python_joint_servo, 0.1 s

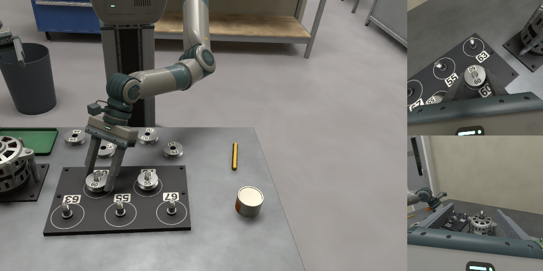R joints 12 101 -53 143 -55 -49 -43, 515 -404 257, 97 21 -7, 20 -97 -12, 128. L joints 57 -5 -57 65 -144 70 14, 761 -176 36, 42 -36 -83, -66 -75 0, 60. Torso joints 698. Camera 1419 -130 718, -73 27 -63, 28 96 8
right.servo_j([0.212, 1.761, -0.928, 2.490, -0.954, -0.854, -0.745])
right.gripper.move(0.128)
left.servo_j([1.000, -0.082, -0.987, 1.143, -2.510, 1.229, 0.241])
left.gripper.move(0.060)
torso.move(0.698)

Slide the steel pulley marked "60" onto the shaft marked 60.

right.servo_j([0.212, 1.761, -0.927, 2.490, -0.953, -0.853, -0.745])
left.servo_j([1.000, -0.084, -0.988, 1.138, -2.510, 1.227, 0.240])
left.gripper.move(0.093)
